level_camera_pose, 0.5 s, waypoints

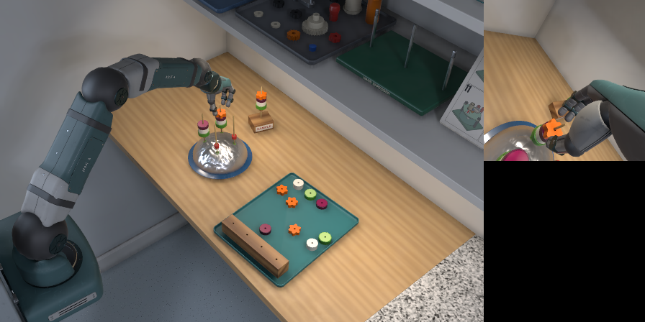R -73 1140 1411, 1 100 2, 54 -2 84, 37, tips 15 21 125, 21 73 126, 4 73 125. Camera 1316, 0 70 72, 100 1 0
R482785603501600502554498584037t500500500i500500500m500500500

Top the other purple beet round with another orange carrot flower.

R495787588502600502563498577037
